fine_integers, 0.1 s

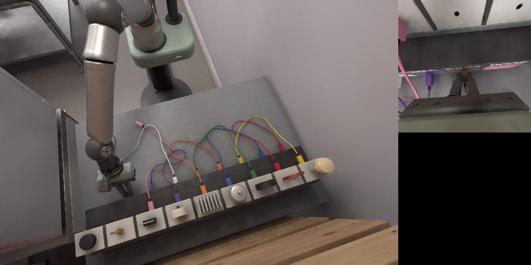R 735 -223 41, 52 0 -85, 0 -100 -1, 13. Camera 873 6 804, -35 10 -93, 29 96 0
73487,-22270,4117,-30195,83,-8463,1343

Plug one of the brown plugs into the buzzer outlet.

73383,-22244,4114,-30171,73,-8545,42
